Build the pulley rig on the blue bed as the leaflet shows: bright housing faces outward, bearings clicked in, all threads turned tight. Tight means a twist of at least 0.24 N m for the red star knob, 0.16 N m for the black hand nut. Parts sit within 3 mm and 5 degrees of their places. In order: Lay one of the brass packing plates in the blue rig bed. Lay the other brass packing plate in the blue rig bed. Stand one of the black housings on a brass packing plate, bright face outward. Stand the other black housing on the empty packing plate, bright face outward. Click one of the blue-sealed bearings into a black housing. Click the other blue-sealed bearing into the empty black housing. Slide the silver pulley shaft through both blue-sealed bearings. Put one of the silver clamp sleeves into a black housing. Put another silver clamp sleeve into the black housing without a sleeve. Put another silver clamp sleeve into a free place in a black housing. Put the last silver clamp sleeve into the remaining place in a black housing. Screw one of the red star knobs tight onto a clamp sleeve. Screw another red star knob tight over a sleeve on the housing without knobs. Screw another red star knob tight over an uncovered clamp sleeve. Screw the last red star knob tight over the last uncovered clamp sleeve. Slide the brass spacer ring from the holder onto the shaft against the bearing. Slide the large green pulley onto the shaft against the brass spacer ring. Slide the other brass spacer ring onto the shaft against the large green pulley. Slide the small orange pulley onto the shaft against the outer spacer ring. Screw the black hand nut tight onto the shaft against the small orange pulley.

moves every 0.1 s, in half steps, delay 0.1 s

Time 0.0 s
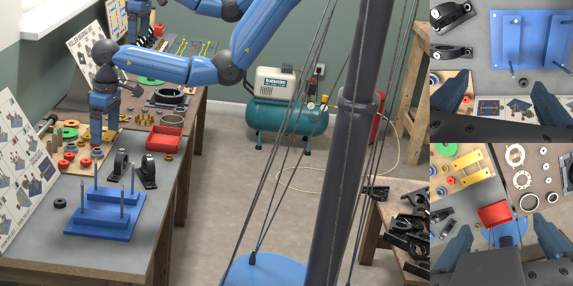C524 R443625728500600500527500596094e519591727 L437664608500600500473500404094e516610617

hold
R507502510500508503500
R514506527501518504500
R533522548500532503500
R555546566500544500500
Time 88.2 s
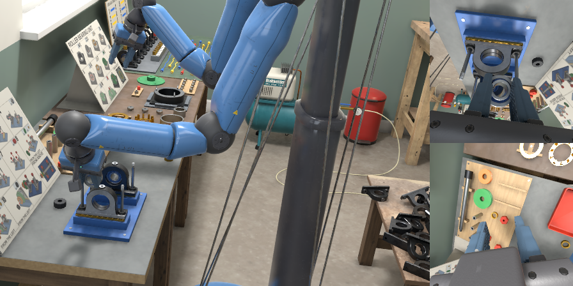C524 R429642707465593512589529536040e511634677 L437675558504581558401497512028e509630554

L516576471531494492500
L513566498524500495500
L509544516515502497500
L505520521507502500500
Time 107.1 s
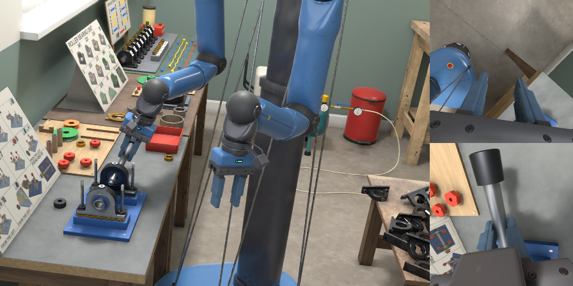C524 R446693635465594502593535492019e506632705 L518667535492599489410488458040e567636603

R496494416
R495494422
R497494438
R498494457
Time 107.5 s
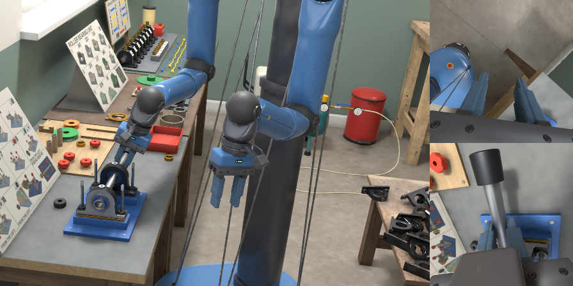C524 R445693617465594502593535492019e497635691 L518667535492599489410488458040e567636603

R500494473
R501494487
hold
hold
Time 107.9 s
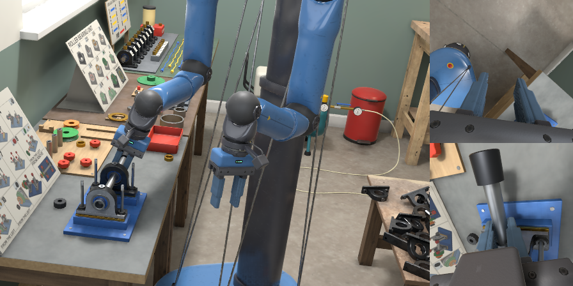C524 R445693612465594502593535492019e495636685 L518667535492599489410488458040e567636603

hold
R502494499
R502498499500500500525
hold
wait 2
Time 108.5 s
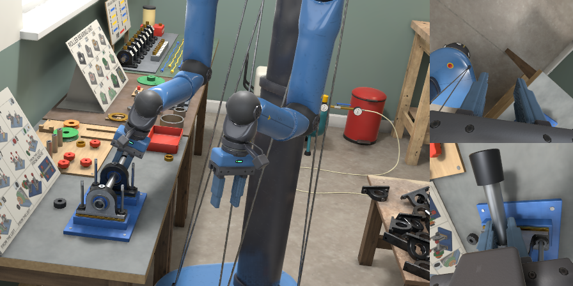C524 R445693612465594503593535492019e495636685 L518667535492599489410488458040e567636603

hold
hold
R500500507
R503500520
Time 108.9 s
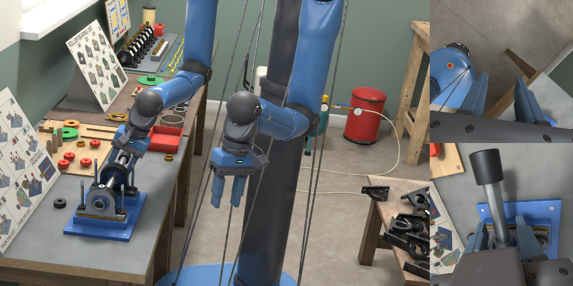C524 R445692612465594502593535492044e495636685 L518667535492599489410488458040e567636603

R504500546
R507500581
R507500591
R505500575
